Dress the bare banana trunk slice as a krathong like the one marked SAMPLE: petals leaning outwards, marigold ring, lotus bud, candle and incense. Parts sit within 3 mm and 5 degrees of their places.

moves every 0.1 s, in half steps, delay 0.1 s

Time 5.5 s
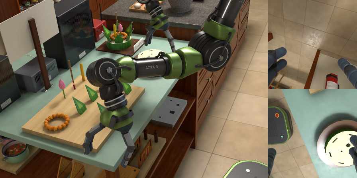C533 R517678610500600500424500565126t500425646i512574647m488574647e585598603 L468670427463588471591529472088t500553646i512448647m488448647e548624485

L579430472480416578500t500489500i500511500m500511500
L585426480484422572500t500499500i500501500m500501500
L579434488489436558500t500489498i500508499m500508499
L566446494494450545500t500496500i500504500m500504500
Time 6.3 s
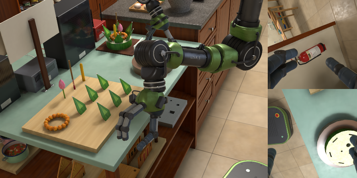C533 R517678610500600500424500565126t500425646i512574647m488574647e584598603 L487652421452553430560578519040t500527643i512470645m488470645e575632497

hold
L504498500
hold
hold
L504498500
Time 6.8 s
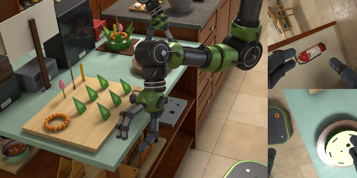C533 R517678610500600500424500565126t500425646i512574647m488574647e584598603 L487652421452553430560578518059t500539645i512463647m488463647e575633498

hold
L504496500
hold
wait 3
B500502495
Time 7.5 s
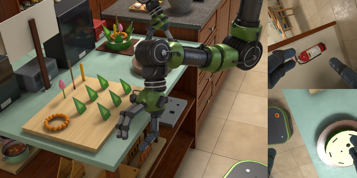C533 R517678610500600500424500565126t500425646i512574647m488574647e584598603 L487652421452553430560578518059t500539645i512462647m488462647e575633498

B500504486
B499507476
B499509468
B499512459
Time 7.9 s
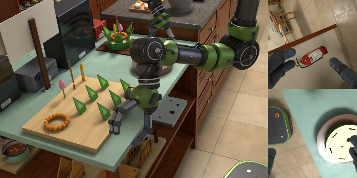C533 R520678614500600500427500569126t500425646i512574647m488574647e586598603 L480652427449553433561578515059t500539645i512462647m488462647e573633499

B499514451
B499516444
B499518437
B499520431
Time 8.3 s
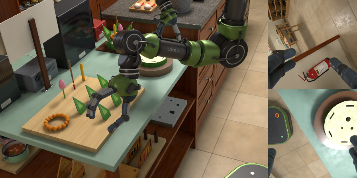C533 R530678626500600500439500579126t500425646i512574647m488574647e593598605 L462652446439553441562578506059t500539645i512462647m488462647e565633503

B499521426
B500522423
B499523420
B499523418
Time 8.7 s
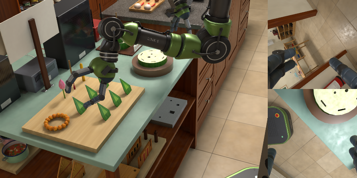C533 R547678640500600500458500591126t500425646i512574647m488574647e604598606 L442652480428553456562578492059t500539645i512462647m488462647e555633512

B499523418
B500523418
B499523420
B499522423
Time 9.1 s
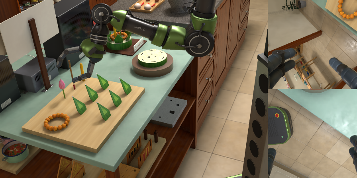C533 R570678651500600500481500598126t500425646i512574647m488574647e617598603 L428652522419553475558578477059t500539645i512462647m488462647e546633525

B499521426
B499520431
L504498498 B499518437
B499516443
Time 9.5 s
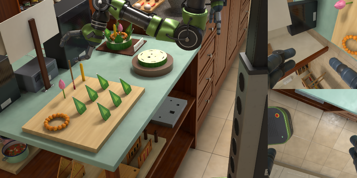C533 R591678655500600500503500600126t500425646i512574647m488574647e627598599 L425652560416553493552578465059t500539645i512462647m488462647e541633538

B499514450
B499512459
B499509468
B500507476
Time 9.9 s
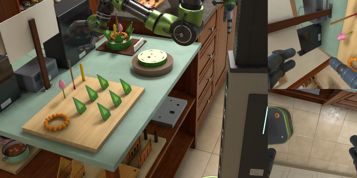C533 R605678656500600500517500599126t500425646i512574647m488574647e634598594 L428652585415553505546578458059t500539645i512462647m488462647e539633547

B500504485
hold
hold
L500498496502498501500
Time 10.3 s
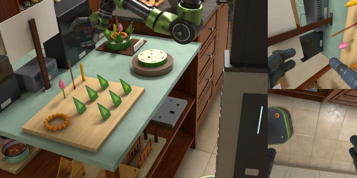C533 R609678655500600500521500598126t500425646i512574647m488574647e636598593 L429652591416553508545578456059t500539645i512462647m488462647e539633550

L492500491506488501500
L481506484513472501500
L467512474524450502500
L457518463535430504500
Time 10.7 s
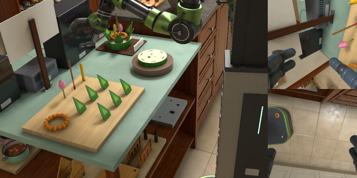C533 R609678655500600500521500598126t500425646i512574647m488574647e636598593 L426653589415552500549581468059t500539645i512462647m488462647e537632551

L456524452540412503500
L459528446543402502500
L470532443544398500500
L481536445542396499500
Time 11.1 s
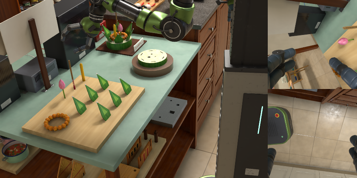C533 R609678655500600500521500598126t500425646i512574647m488574647e636598593 L420657581420554473554584509059t500539645i512462647m488462647e530631554

L492538449540394495500
L503538455538394494500
L511536465535392492500
L519534472534392490500
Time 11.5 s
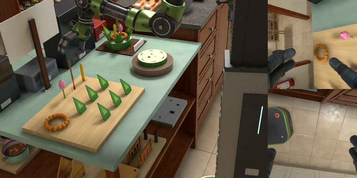C533 R609678655500600500521500598126t500425646i512574647m488574647e636598593 L418664573448565445535575556059t500539645i512462647m488462647e520628558

L525530485532392489500
L529528494530392485500
L531522506528390484500
L533516515525390480500
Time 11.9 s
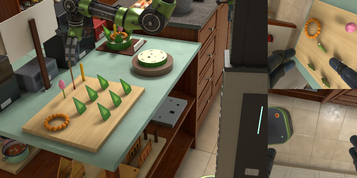C533 R609678655500600500521500598126t500425646i512574647m488574647e636598593 L424670570497579439490561579059t500539645i512462647m488462647e508623560

L531508527524390479500
L528500535523392476500
L522494543520400477500
L515488541518410478500
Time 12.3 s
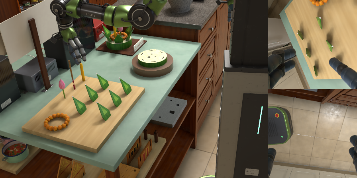C533 R609678655500600500521500598126t500425646i512574647m488574647e636598593 L429672575536583458455555570059t500539645i512462647m488462647e501619560

L508486537513428482500
L505486528508446486500
L503492515505468491500
hold
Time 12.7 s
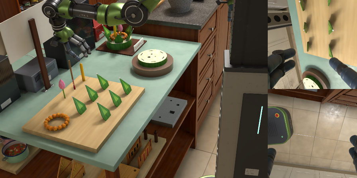C533 R609678655500600500521500598126t500425646i512574647m488574647e636598593 L431670582557580482436557551059t500539645i512462647m488462647e494615560

hold
hold
hold
L515510486t500492500i500509500m500509500
L528524472501498503500t500488500i500512500m500512500
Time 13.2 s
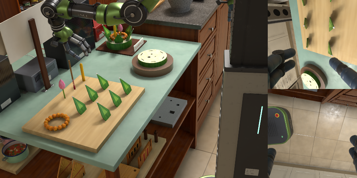C533 R609678655500600500521500598126t500425646i512574647m488574647e636598593 L431670583558580485434557549059t500539645i512462647m488462647e493615559

L550546450499492506500t500488500i500512500m500512500
L567562433498488508500t500489500i500511500m500511500
L582578418496484511500t500492498i500507498m500507498
L587586414497482512500t500498500i500503500m500503500
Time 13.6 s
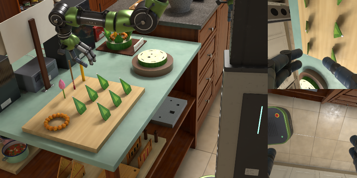C533 R609678655500600500521500598126t500425646i512574647m488574647e636598593 L439678575556582487430555545032t500525645i512476647m488476647e502621555

L583586421497484512500t500493498i500506498m500506498
L571582433497486510500t500484494i500513496m500513496
L552570454t500498500i500502500m500502500
L533556471t500504502i500497501m500497501
